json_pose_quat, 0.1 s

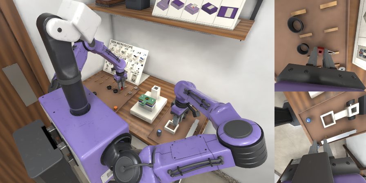R 450 -170 172, 0 0 -100, 100 0 0, 22. L 529 404 30, -1 0 -100, 98 -18 -1, 21. Base. Camera -64 -403 812, 53 55 -64, 72 -69 0
{"right": {"position": [0.450, -0.170, 0.172], "rotation": [0.000, 0.706, 0.708, -0.001], "gripper": 0.022}, "left": {"position": [0.529, 0.404, 0.030], "rotation": [0.004, -0.767, -0.641, 0.004], "gripper": 0.021}, "base": [0.000, 0.000, 0.000]}

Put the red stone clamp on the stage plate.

{"left": {"position": [0.529, 0.404, 0.048], "gripper": 0.000}}
